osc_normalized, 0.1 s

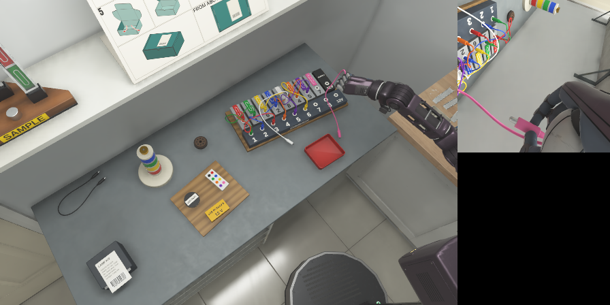R 701 -88 319, 91 -14 -38, 15 99 0, 1, tips 14 29 90, 16 47 92, 5 38 52, -9 37 46, -18 35 42. Base. Camera 162 519 1261, 40 -13 -91, -35 -94 -2

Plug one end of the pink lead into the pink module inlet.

[0.104, 0.071, -0.029, 0.000, 0.000, 0.000, 1.00, 0.004, 0.013, -0.013, 0.004, -0.010, -0.013, 0.000, 0.000, 0.000, 0.000, 0.000, 0.000, 0.000, 0.000, 0.000, 0.000, 0.000, 0.000]
